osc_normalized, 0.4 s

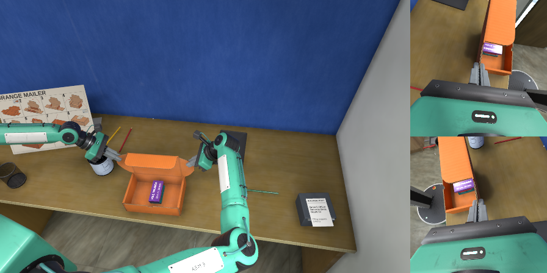R 662 -142 179, -15 68 -71, 98 22 1, 2. L 573 142 179, 24 -66 -71, -94 -34 0, 2. Base. Camera 107 -496 1094, 58 29 -76, 41 -91 -4

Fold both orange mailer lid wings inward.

[-0.122, -0.006, -0.007, 0.031, -0.050, -0.519, 0.99, -0.121, -0.053, 0.001, 0.007, -0.075, 0.521, 1.00, 0.000, 0.000, 0.000]
